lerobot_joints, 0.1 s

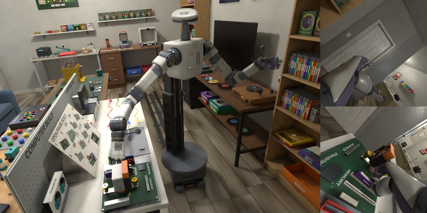R joints -11 57 36 54 55 -43 -25, 339 -853 54, -3 -26 -97, 86 -49 10, 0, tips 15 38 124, 23 53 125, 6 53 125, -10 43 56, -22 42 51. L joints 36 17 -17 99 87 -35 43, 619 36 433, -2 -98 18, -98 -1 -19, 96, tips 15 12 123, 21 -106 124, 4 -106 125, -13 -107 122, -28 -104 102. Torso joints 763. Base. Camera 1053 -1179 740, -68 59 -43, 68 73 -8
{"right_j1.pos": -11.2, "right_j2.pos": 56.7, "right_j3.pos": 36.4, "right_j4.pos": 54.0, "right_j5.pos": 55.0, "right_j6.pos": -42.8, "right_j7.pos": -25.3, "right_grip.pos": 0, "right_thumb_x.pos": 14.7, "right_thumb_y.pos": 37.7, "right_thumb_z.pos": 123.6, "right_index_x.pos": 23.0, "right_index_y.pos": 52.9, "right_index_z.pos": 124.7, "right_middle_x.pos": 6.4, "right_middle_y.pos": 52.6, "right_middle_z.pos": 125.2, "right_ring_x.pos": -9.7, "right_ring_y.pos": 43.2, "right_ring_z.pos": 56.1, "right_little_x.pos": -21.8, "right_little_y.pos": 41.7, "right_little_z.pos": 50.8, "left_j1.pos": 36.2, "left_j2.pos": 16.6, "left_j3.pos": -16.9, "left_j4.pos": 98.5, "left_j5.pos": 87.2, "left_j6.pos": -35.1, "left_j7.pos": 43.2, "left_grip.pos": 100, "left_thumb_x.pos": 15.0, "left_thumb_y.pos": 12.0, "left_thumb_z.pos": 123.1, "left_index_x.pos": 21.1, "left_index_y.pos": -105.7, "left_index_z.pos": 124.2, "left_middle_x.pos": 4.0, "left_middle_y.pos": -106.2, "left_middle_z.pos": 125.3, "left_ring_x.pos": -12.6, "left_ring_y.pos": -106.9, "left_ring_z.pos": 121.5, "left_little_x.pos": -28.1, "left_little_y.pos": -104.4, "left_little_z.pos": 102.2, "t1.pos": 762.7, "forward.pos": 0.0, "left.pos": 0.0, "turn_left.pos": 0.0}

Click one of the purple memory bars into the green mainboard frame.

{"right_j1.pos": -8.0, "right_j2.pos": 56.1, "right_j3.pos": 33.7, "right_j4.pos": 49.7, "right_j5.pos": 56.1, "right_j6.pos": -41.2, "right_j7.pos": -28.1, "right_grip.pos": 0, "right_thumb_x.pos": 21.8, "right_thumb_y.pos": 80.6, "right_thumb_z.pos": 96.6, "right_index_x.pos": 19.1, "right_index_y.pos": 32.9, "right_index_z.pos": 113.7, "right_middle_x.pos": 4.4, "right_middle_y.pos": 29.6, "right_middle_z.pos": 110.2, "right_ring_x.pos": -9.9, "right_ring_y.pos": 43.0, "right_ring_z.pos": 55.9, "right_little_x.pos": -21.3, "right_little_y.pos": 41.3, "right_little_z.pos": 51.1, "left_j1.pos": 36.1, "left_j2.pos": 16.5, "left_j3.pos": -16.9, "left_j4.pos": 98.5, "left_j5.pos": 87.2, "left_j6.pos": -35.1, "left_j7.pos": 43.1, "left_grip.pos": 100, "left_thumb_x.pos": 15.0, "left_thumb_y.pos": 12.0, "left_thumb_z.pos": 123.1, "left_index_x.pos": 21.1, "left_index_y.pos": -105.6, "left_index_z.pos": 124.2, "left_middle_x.pos": 4.0, "left_middle_y.pos": -106.2, "left_middle_z.pos": 125.3, "left_ring_x.pos": -12.6, "left_ring_y.pos": -106.9, "left_ring_z.pos": 121.5, "left_little_x.pos": -28.1, "left_little_y.pos": -104.4, "left_little_z.pos": 102.2, "t1.pos": 761.9, "forward.pos": 0.0, "left.pos": 0.0, "turn_left.pos": 0.0}
